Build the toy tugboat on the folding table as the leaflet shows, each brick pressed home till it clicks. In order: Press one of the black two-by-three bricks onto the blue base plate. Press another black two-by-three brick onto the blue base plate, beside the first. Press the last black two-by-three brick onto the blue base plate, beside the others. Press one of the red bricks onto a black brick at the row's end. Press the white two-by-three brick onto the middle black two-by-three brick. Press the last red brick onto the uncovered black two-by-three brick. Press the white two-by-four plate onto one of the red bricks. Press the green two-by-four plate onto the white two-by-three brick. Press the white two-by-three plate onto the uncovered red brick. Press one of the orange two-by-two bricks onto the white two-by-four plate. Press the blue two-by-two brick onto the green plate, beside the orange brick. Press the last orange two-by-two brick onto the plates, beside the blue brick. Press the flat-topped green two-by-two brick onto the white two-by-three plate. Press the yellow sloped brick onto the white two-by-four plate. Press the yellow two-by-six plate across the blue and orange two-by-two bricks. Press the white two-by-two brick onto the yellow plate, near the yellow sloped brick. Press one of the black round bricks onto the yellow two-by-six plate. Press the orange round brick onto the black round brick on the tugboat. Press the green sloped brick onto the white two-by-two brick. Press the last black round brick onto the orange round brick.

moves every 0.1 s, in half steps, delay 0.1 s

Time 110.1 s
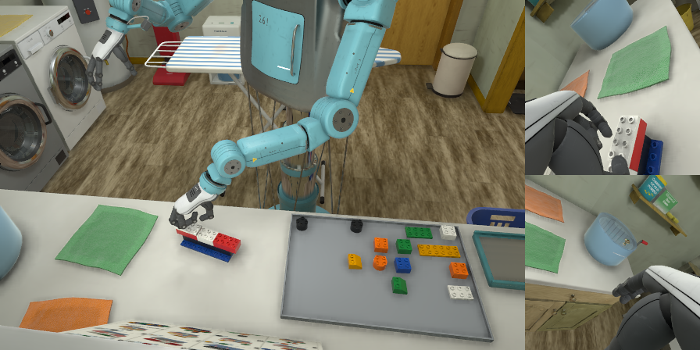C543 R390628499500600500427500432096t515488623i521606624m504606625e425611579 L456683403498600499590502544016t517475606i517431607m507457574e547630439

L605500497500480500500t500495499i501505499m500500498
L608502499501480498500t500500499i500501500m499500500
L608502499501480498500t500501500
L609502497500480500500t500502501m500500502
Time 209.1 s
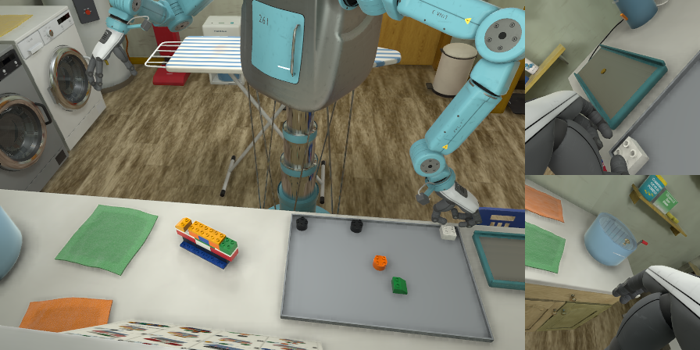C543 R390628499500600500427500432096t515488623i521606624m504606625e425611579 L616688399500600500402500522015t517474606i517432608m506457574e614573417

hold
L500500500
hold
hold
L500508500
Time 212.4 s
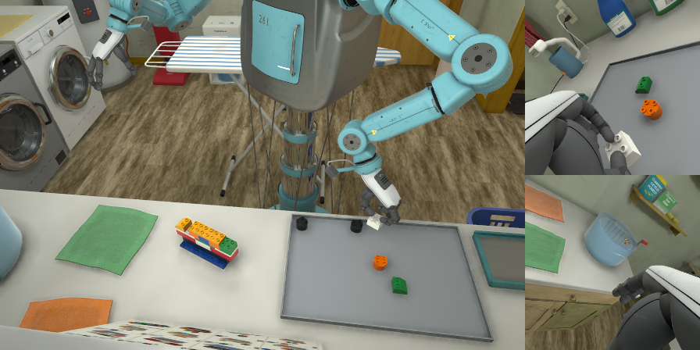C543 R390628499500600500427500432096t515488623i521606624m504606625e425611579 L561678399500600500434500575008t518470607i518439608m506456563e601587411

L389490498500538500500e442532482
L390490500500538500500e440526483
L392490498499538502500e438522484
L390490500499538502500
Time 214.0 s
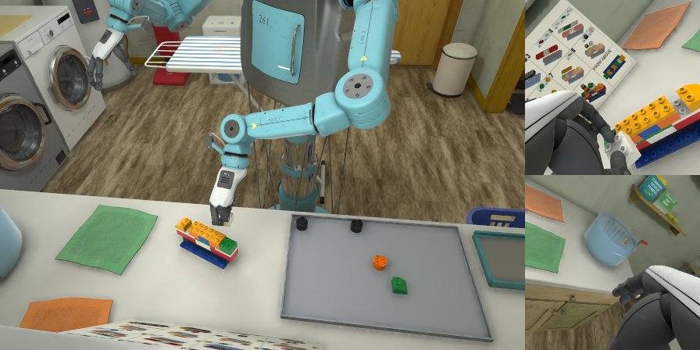C543 R390628499500600500427500432096t515488623i521606624m504606625e425611579 L468672398501600500538500592008t518470607i518439608m506456563e545597409

L419498499502534501500
L444500499499526502500
L470500499499516502500
hold
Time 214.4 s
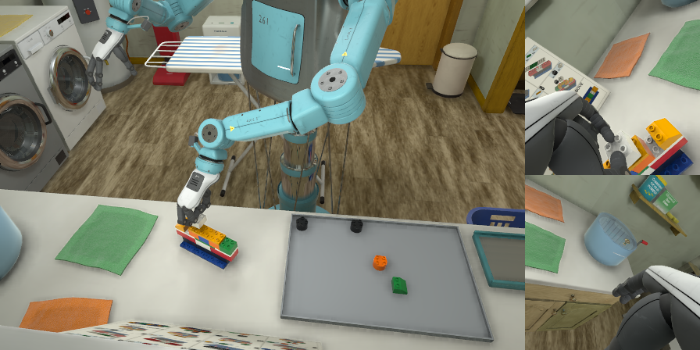C543 R390628499500600500427500432096t515488623i521606624m504606625e425611579 L455671398501600500556500583008t518470607i518439608m506456563e537596411

L498500499
hold
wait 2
L502504501
L502510501
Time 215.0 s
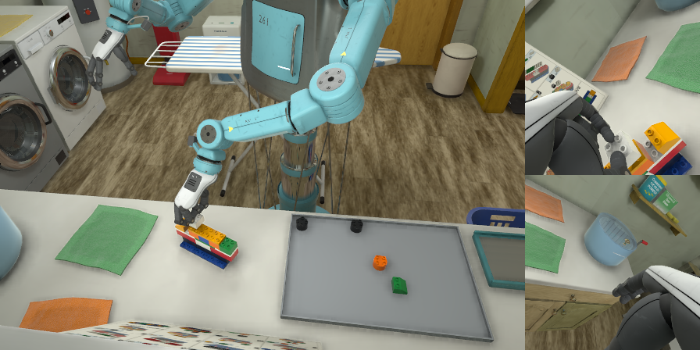C543 R390628499500600500427500432096t515488623i521606624m504606625e425611579 L455672398500600500556500583008t518470607i518439608m506456563e537596411

L501512498
L500510497
L498506496
L500504497500502500500
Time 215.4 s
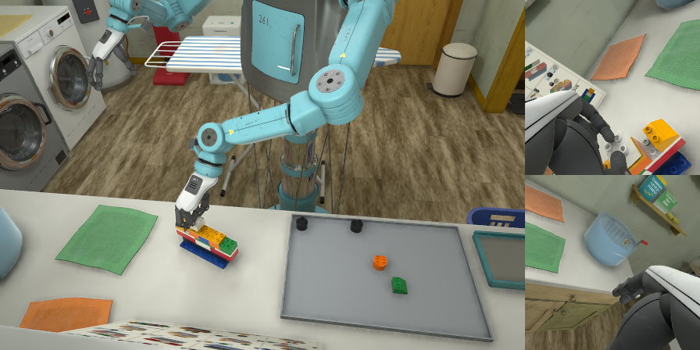C543 R390628499500600500427500432096t515488623i521606624m504606625e425611579 L455674397500600500556500583008t518470607i518439608m506456563e536597412

L500504497
L501506498
L501508498
L503512500
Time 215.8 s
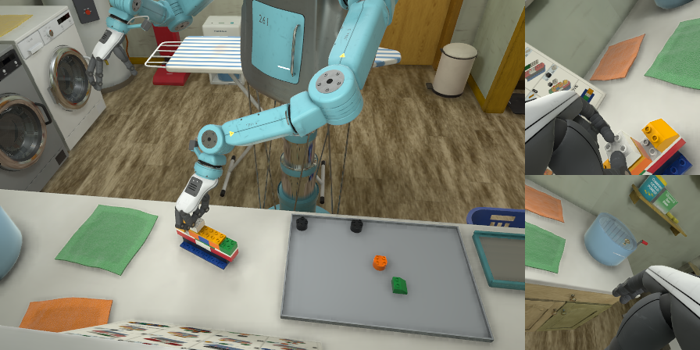C543 R390628499500600500427500432096t515488623i521606624m504606625e425611579 L454674397500600500557500582008t518470607i518439608m506456563e536598412

L504518501
L504522501
L506522502
L506522502
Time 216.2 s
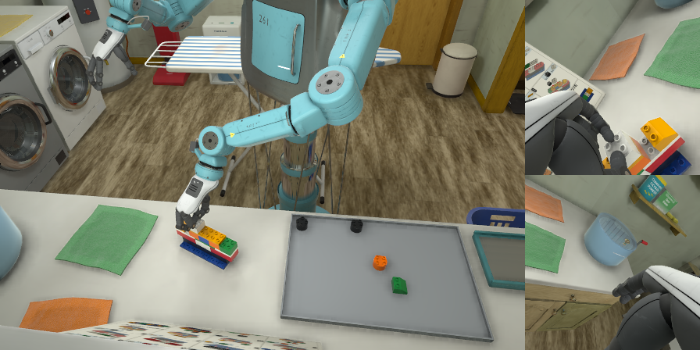C543 R390628499500600500427500432096t515488623i521606624m504606625e425611579 L455675397499600500557501582008t518470607i518438608m506456563e536598412

L506522502501500496500
hold
hold
L504514501501500498500
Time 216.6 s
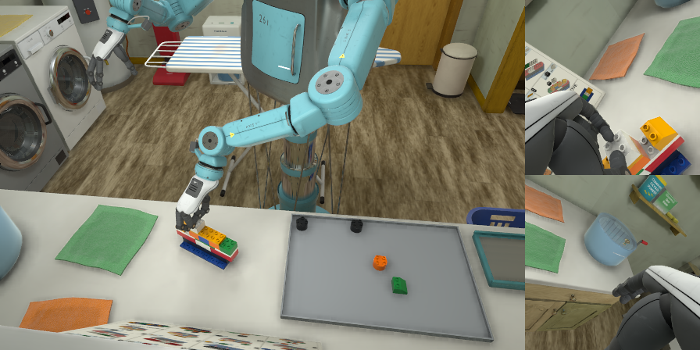C543 R390628499500600500427500432096t515488623i521606624m504606625e425611579 L455675397500600499557500582008t518469606i518438607m506456563e536598413

L503508500t500493497i501509497m500499499
L502502501500500500500t500498499i500503499m500499500
L502498501t500501500i500499500m500501500
L502496501t500502500m500501501
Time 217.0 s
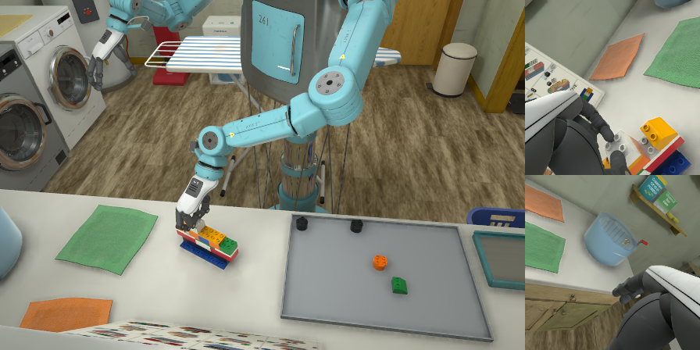C543 R390628499500600500427500432096t515488623i521606624m504606625e425611579 L455675397500600500557500582008t518470607i518438608m506455563e537598412

L501494498t500503500i500498500
L506488499t500503500i500497500
L516482502t499503500i499495500m500500502
L545482508500504500500m500500506e544482474
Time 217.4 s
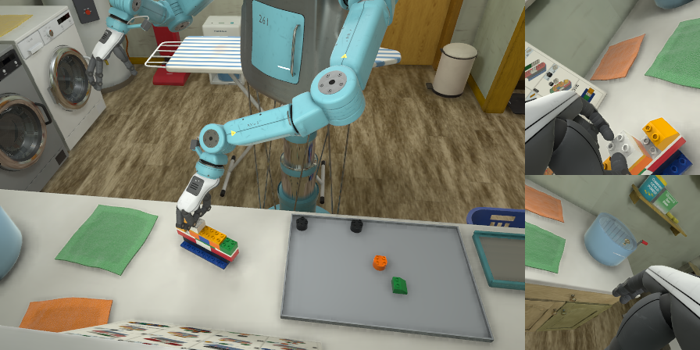C543 R390628499500600500427500432096t515488623i521606624m504606625e425611579 L456673398500600500557500582013t518473606i518435608m506456564e539597411

L574488513500508500500e570480466
L597496516500514500500m500500506
L603500518501518498500m500500505
L606506521501520498500m500500504
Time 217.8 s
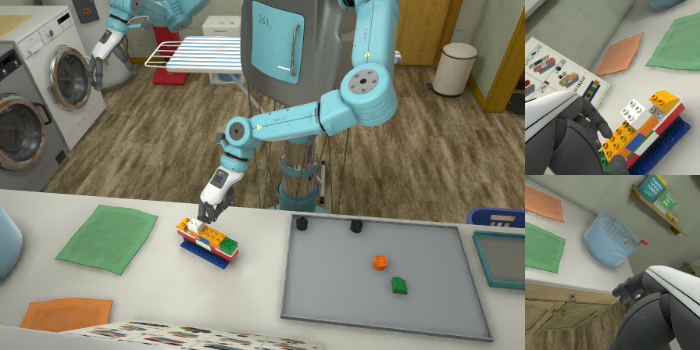C543 R390628499500600500427500432096t515488623i521606624m504606625e425611579 L475671401500600499564501577015t517474606i517432608m506457571e556594404

L605512519501522498500m500500503
L605522519502522501500e597482497
L603530518502520501500
L602534517501520498500
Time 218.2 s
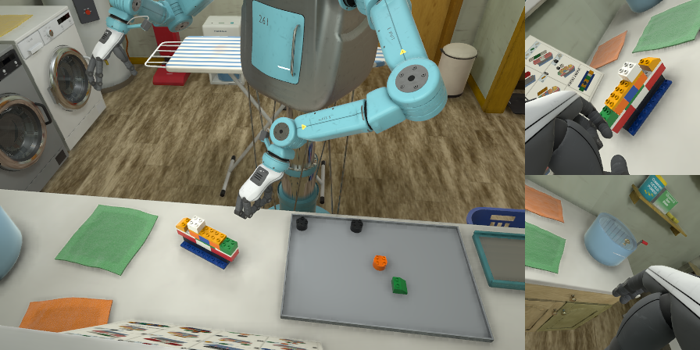C543 R390628499500600500427500432096t515488623i521606624m504606625e425611579 L497675405499600499575501566015t517474606i517432608m506457574e577591404

L600536518501520498500
L594534516501520498500
L584532513500520500500
L561524510500518500500
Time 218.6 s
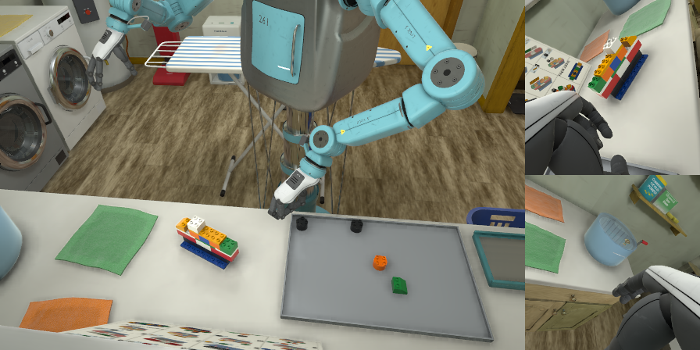C543 R390628499500600500427500432096t515488623i521606624m504606625e425611579 L516682408500600500584500554015t517474606i517432608m506457574e593588407

L538516507501512498500
L518508504
L507502501500502500500
hold
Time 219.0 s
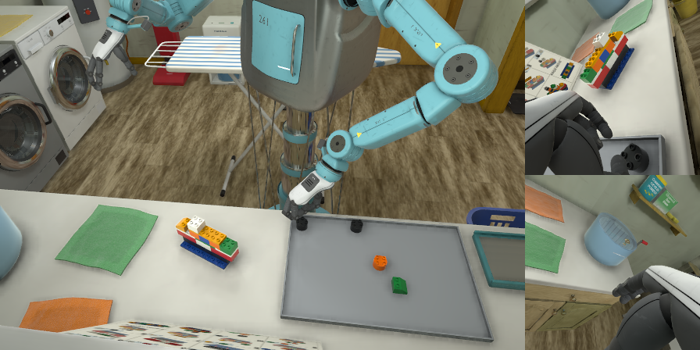C543 R390628499500600500427500432096t515488623i521606624m504606625e425611579 L522684409500600500587500549015t517474606i517432608m506457574e596587409

hold
hold
hold
L497500500
hold
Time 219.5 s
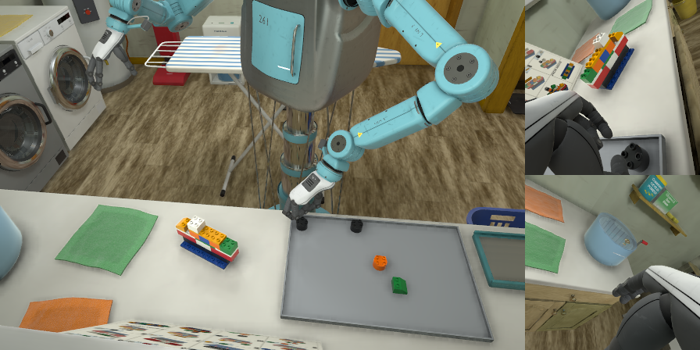C543 R390628499500600500427500432096t515488623i521606624m504606625e425611579 L522684409500600500587500549015t517474606i517432608m506457574e596587409

hold
L498500499
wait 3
L502512501
L503526500
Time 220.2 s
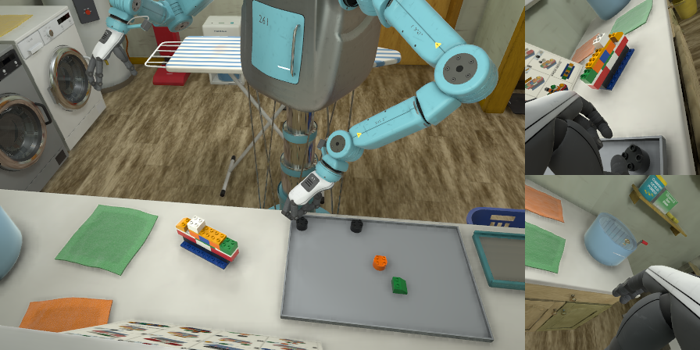C543 R390628499500600500427500432096t515488623i521606624m504606625e425611579 L521684409500600500587500549015t517474606i517432608m506457574e596588409

L503534500500498500500
L502534501
L500526500
L500518500t500497500i500503500
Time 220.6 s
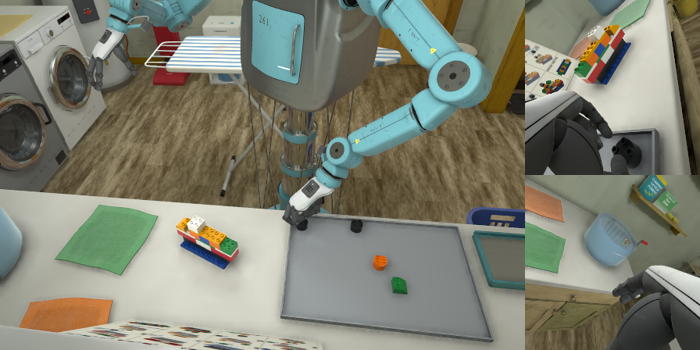C543 R390628499500600500427500432096t515488623i521606624m504606625e425611579 L522691409500600500587500550015t517474606i517432608m506457574e594592409

L500510500t501495500i501505500
L500506500
L500502500i501505500
Lt499502500i500505500
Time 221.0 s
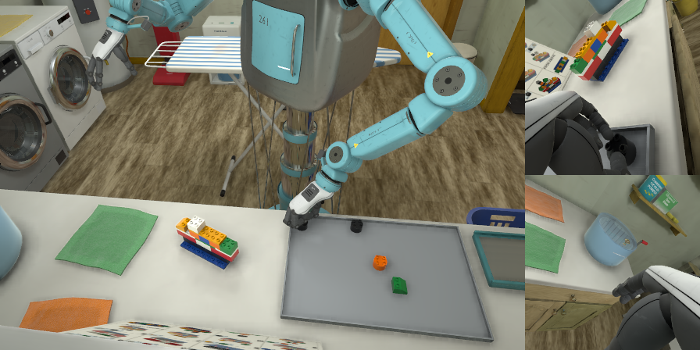C543 R390628499500600500427500432096t515488623i521606624m504606625e425611579 L522693409500600500587500550009t518470607i518436608m506457574e593593409

Lt499503500i500505500
Lt500500499i500502499
Lt501495497i501504497m500500497
Lt501493497i501504497
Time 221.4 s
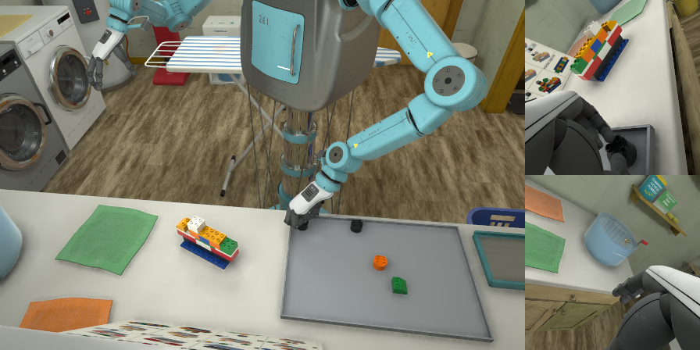C543 R390628499500600500427500432096t515488623i521606624m504606625e425611579 L522693409500600500587500550009t517472606i518440608m506457574e593593409

Lt500495498i501504498m500500497
L498494499m500500497
L498482499i501506497m500500497e502484494
L491462495500498500500m500500497e502474491
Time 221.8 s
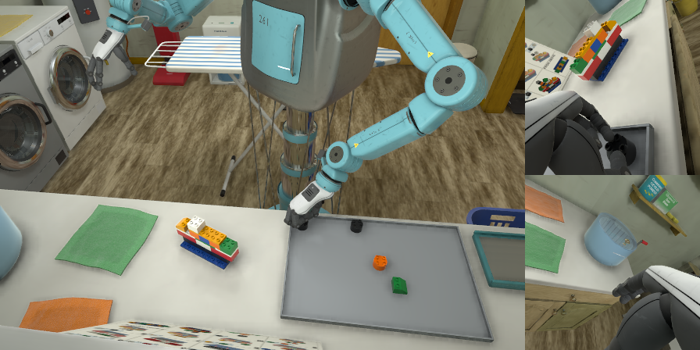C543 R390628499500600500427500432096t515488623i521606624m504606625e425611579 L522692409500600500587500550008t518470607i518438608m506456570e593592409

L475440490500494500500m500500497
L451432484500488500500t500494497i502509496m500500497
L429438480500484500500m500500497
L413446474500480500500t500493497m500500497
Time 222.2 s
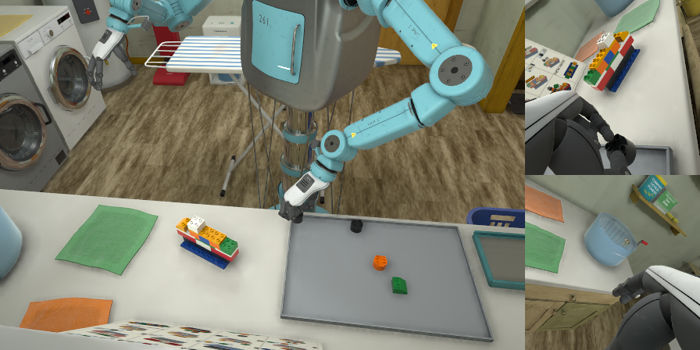C543 R390628499500600500427500432096t515488623i521606624m504606625e425611579 L515680407500600500584500555008t518470607i518438608m507456566e591587406

L407450472500480500500
L406454471500480500500m500499498e424498480
L406462471500480500500t500492496e416500484
L401472470500480500500i501509496m500499499e408506491
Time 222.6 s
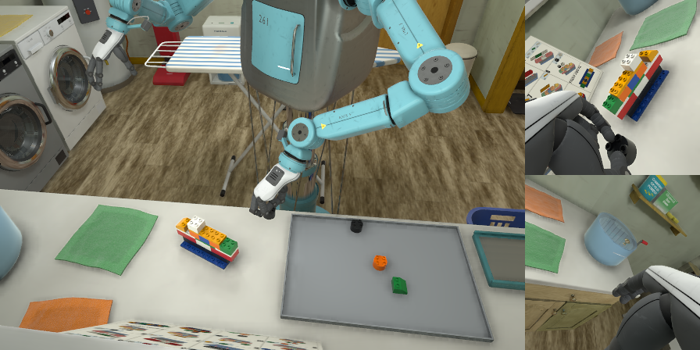C543 R390628499500600500427500432096t515488623i521606624m504606625e425611579 L495670401500600500575500566008t518470607i519438608m507456563e575588402

L398486470500480500500e404510498
L400494469500480500500t500491495i501510495
L407498472499478502500t500490495i502511495
L426502477499482502500i502511494
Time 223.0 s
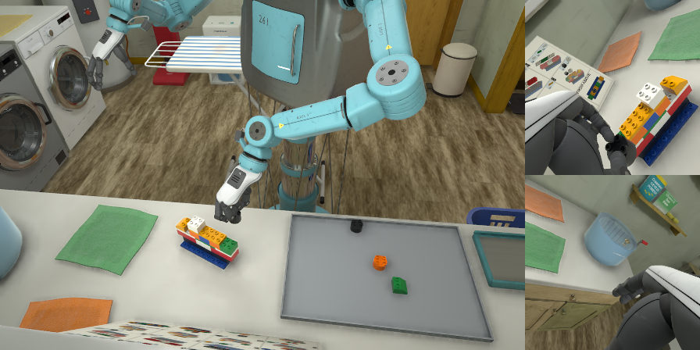C543 R390628499500600500427500432096t515488623i521606624m504606625e425611579 L474667394500600501564499577008t518470607i518439608m507455563e555590403

L453506485500486500500i502512494
L476506491500490500500
L490504497t500491495i502510495
Lt500494497i501507497
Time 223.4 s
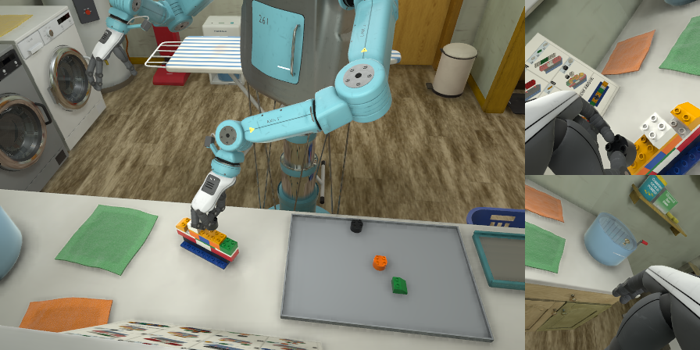C543 R390628499500600500427500432096t515488623i521606624m504606625e425611579 L465668392500600501556499583008t518470607i518439609m507455563e547592406

Lt500495497i501506497
hold
Li501507496
hold
hold
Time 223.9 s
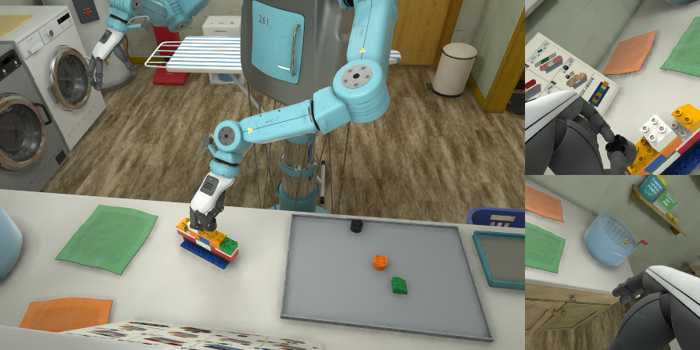C543 R390628499500600500427500432096t515488623i521606624m504606625e425611579 L465668392500600501556500583008t518470607i518439609m507455563e547592406

hold
L500508500499500502500
L500518500
L500522500499502502500
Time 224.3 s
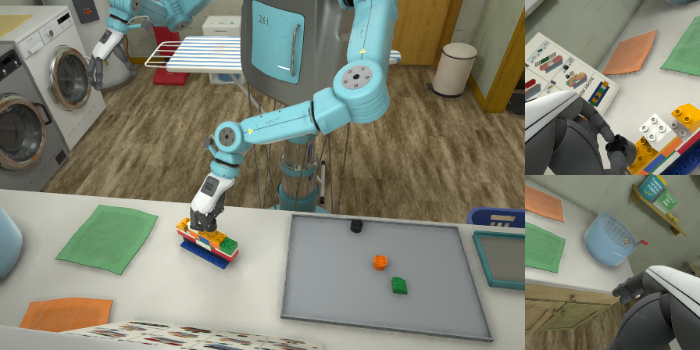C543 R390628499500600500427500432096t515488623i521606624m504606625e425611579 L465670392499600500556500583008t518470607i518439609m507455563e547593406

L500520500
L500516500
L500512497
L500508497
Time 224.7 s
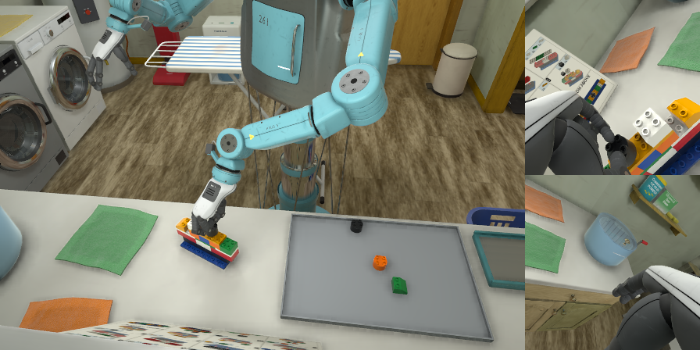C543 R390628499500600500427500432096t515488623i521606624m504606625e425611579 L465674391499600500557501582008t518470607i518439609m507455563e547595407

L500504497
L500504497
L500504497
L501508498
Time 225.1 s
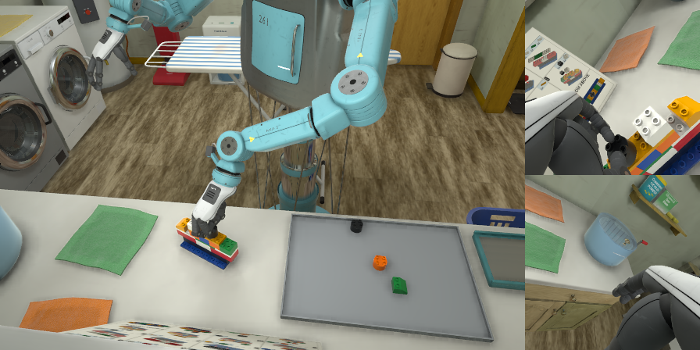C543 R390628499500600500427500432096t515488623i521606624m504606625e425611579 L465674391499600500557501582008t518470607i518439608m507455563e546596407

L503512500t499494497
L504518501501500498500t500493497i502509496e493500502
L504520501i502510496e493502502
L506522502t500491496i502511495
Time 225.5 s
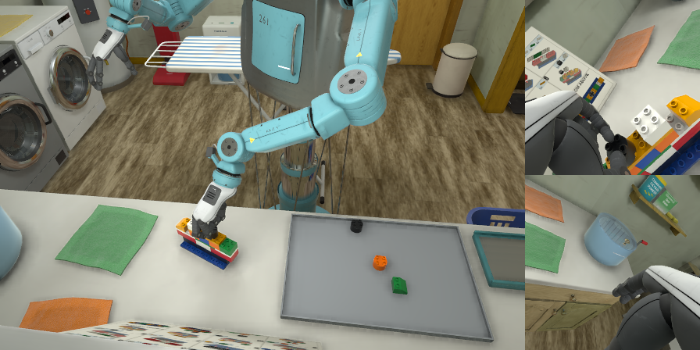C543 R390628499500600500427500432096t515488623i521606624m504606625e425611579 L465675391499600500557501582008t518470607i518438608m507455563e546595408

L506522502
L506522502t500490496i502512495
L506522502t501489495
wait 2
L504514501
L503508500t501492497i502509497
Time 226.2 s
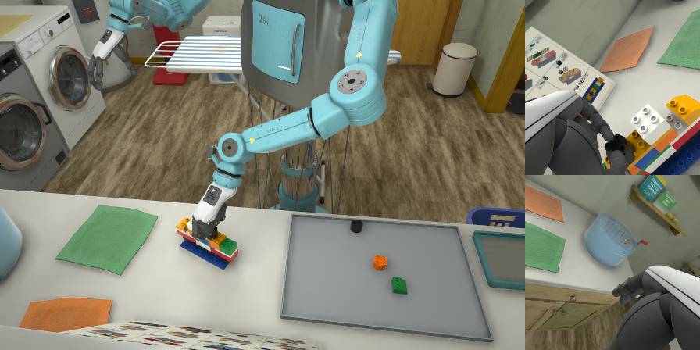C543 R390628499500600500427500432096t515488623i521606624m504606625e425611579 L465675391498600500557501582008t518470606i518438608m507455563e546596407

L502502501500500500500t500497499i500503499
L500498500t500501500i500499500
L500498500t500502500
L500494500t500503500i500497500
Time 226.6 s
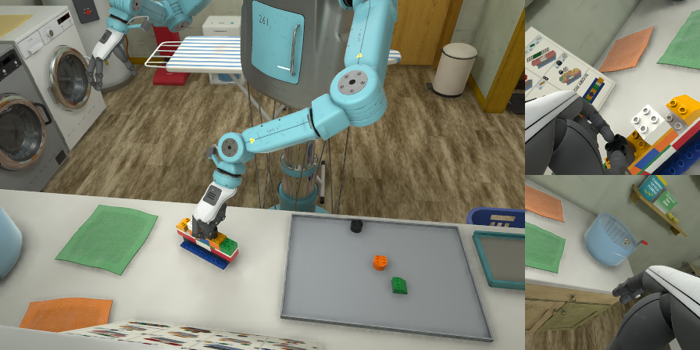C543 R390628499500600500427500432096t515488623i521606624m504606625e425611579 L465675391498600500557501582009t518470607i518438608m507455563e546596407

L506486499t499504500i499495500m500500502
L517482498i499495500m500501506
L546484493500498500500
L576488489500494500500m500500506
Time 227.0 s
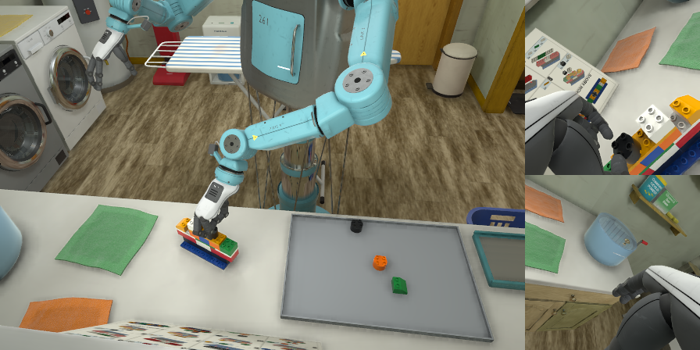C543 R390628499500600500427500432096t515488623i521606624m504606625e425611579 L469672390498600500557501582015t517474607i517433608m507456568e551594405

L595494486500492500500m500500506
L604500485500490500500e587480487
L606504485501490498500
L606506485501490498500
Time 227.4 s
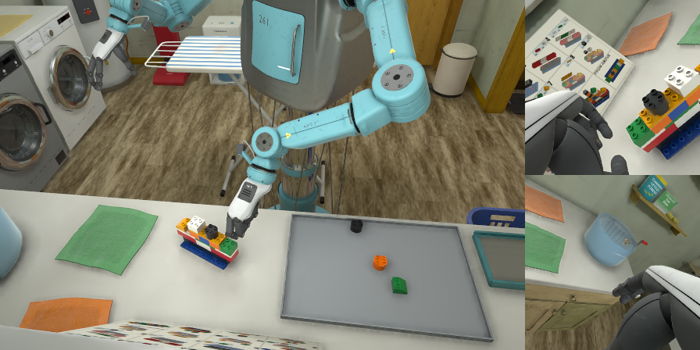C543 R390628499500600500427500432096t515488623i521606624m504606625e425611579 L490671387498600499551501586015t517474607i517432608m506456573e569590403

L608512486501488498500m500500501
L605516487501488498500
L605518487501490498500
L605520487500490500500
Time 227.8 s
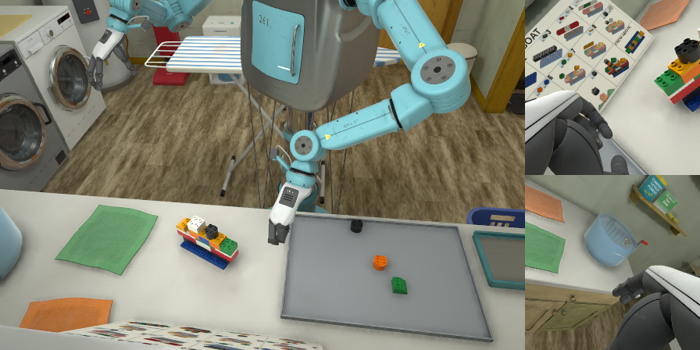C543 R390628499500600500427500432096t515488623i521606624m504606625e425611579 L513674384499600500544501590015t517474607i517432608m506456574e587587405

L606520485500488500500
L605520484501488498500
L604520485501488498500
L605520487498490499500
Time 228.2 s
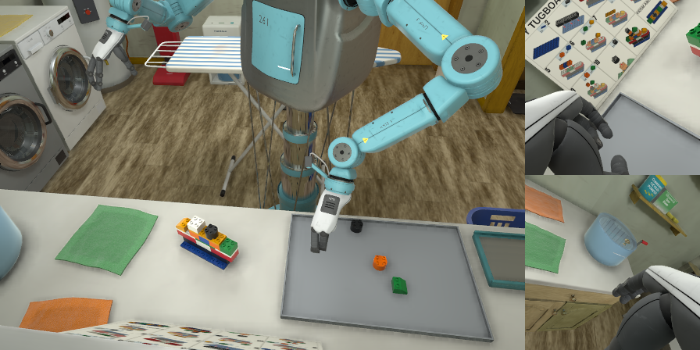C543 R390628499500600500427500432096t515488623i521606624m504606625e425611579 L535678381499600500536500593015t517474607i517432608m506456574e600583409

L605520487498490499500
L605520487501488498500
L598518486501488498500
L588516488500490500500
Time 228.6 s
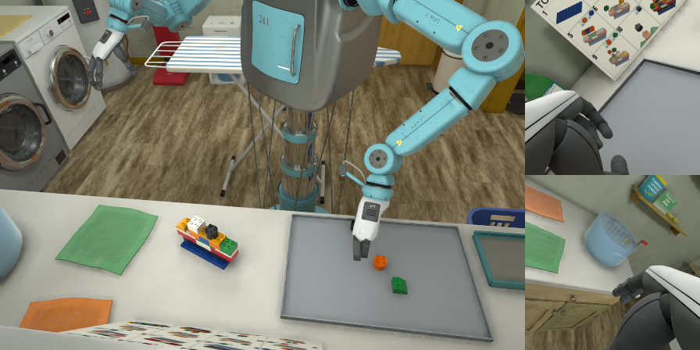C543 R390628499500600500427500432096t515488623i521606624m504606625e425611579 L557682378500600500529500596015t517474607i517432608m506456574e609578413

L566512491500492500500
L541508494500494500500
L518504497
hold
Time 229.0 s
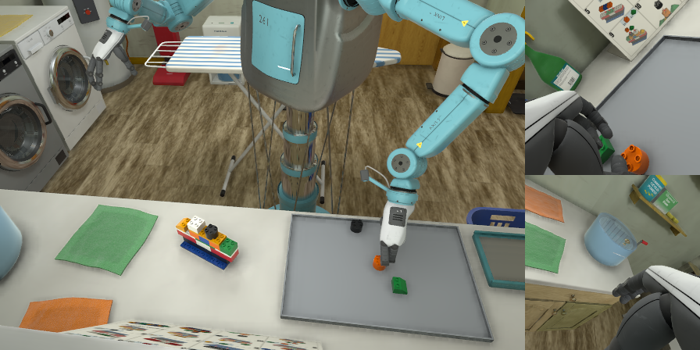C543 R390628499500600500427500432096t515488623i521606624m504606625e425611579 L567684377499600500525500597015t517474607i517432608m506456574e611576415

hold
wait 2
L500512500500498500500
L500524500
L500532500
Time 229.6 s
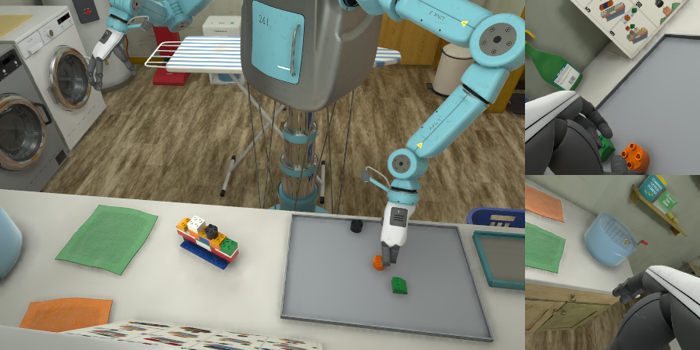C543 R390628499500600500427500432096t515488623i521606624m504606625e425611579 L567686377500600500524500597015t517474607i517432608m506456574e610578414

L499534502501500498500
L500528500e482516491
L500518500t501497500i501503500
L500508500t501495500i501505500
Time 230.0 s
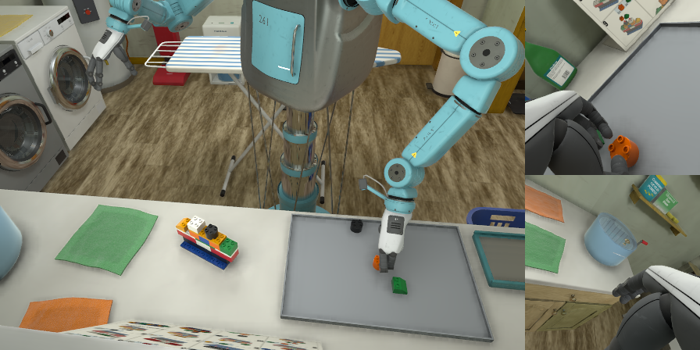C543 R390628499500600500427500432096t515488623i521606624m504606625e425611579 L567692377500600500524500597015t517474607i517432608m506456574e607582413

L502506501i501505500
Li500505500
Lt499502500i500505500
L500500500t499503499i500505500
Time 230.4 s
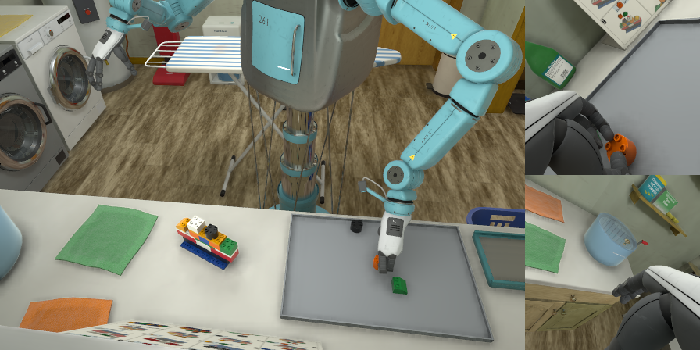C543 R390628499500600500427500432096t515488623i521606624m504606625e425611579 L567693377500600500524500597008t518470607i518438608m507456574e606582413

Lt500499498i501503498m500500499
Lt501493497i501505497m500500497
Lt501490496i501505496
Lt500495498i500504498m500500497
